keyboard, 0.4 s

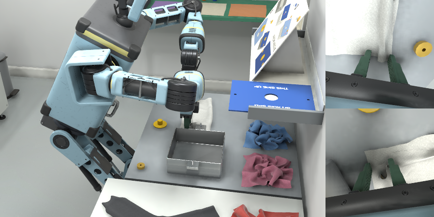R 78 1024 1479, 0 100 0, 19 0 98, 36. L 94 1026 1709, -1 100 0, -99 -1 13, 36. Base. Camera 1041, -1 53 85, 100 2 0

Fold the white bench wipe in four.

R> r14 w1 L> a2 r13
